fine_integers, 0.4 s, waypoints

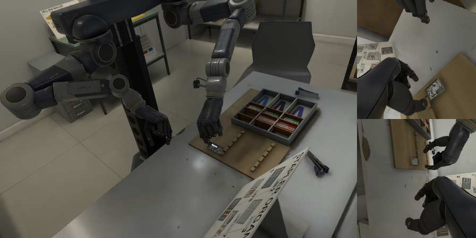R 368 -244 830, 32 -38 -87, 77 64 0, 26, tips 15 18 125, 15 75 126, 6 44 74, -10 40 66, -22 39 60. L 507 -111 820, 34 0 -94, 0 100 0, 26, tips 15 -18 125, 15 -75 125, 6 -44 74, -10 -40 66, -21 -39 60. Base. Camera 908 -579 1397, -62 50 -61, 71 68 -16
36830,-24428,83031,11217,24033,-3033,2644,1502,1812,12478,1511,7548,12563,639,4365,7428,-1016,3994,6602,-2172,3928,5968,50697,-11137,81973,40,27954,-32,2602,1502,-1826,12478,1541,-7491,12505,634,-4366,7421,-1013,-4018,6615,-2128,-3945,5971,0,0,0

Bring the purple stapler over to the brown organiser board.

36815,-24396,83037,11221,24031,-3027,2673,1516,1798,12479,1508,7454,12559,638,4348,7360,-1021,3987,6605,-2100,3948,5954,48644,1948,84314,-6395,28793,57,2622,1516,-1813,12479,1534,-7497,12502,634,-4367,7432,-1010,-4049,6540,-2099,-3949,5982,5,16,-1
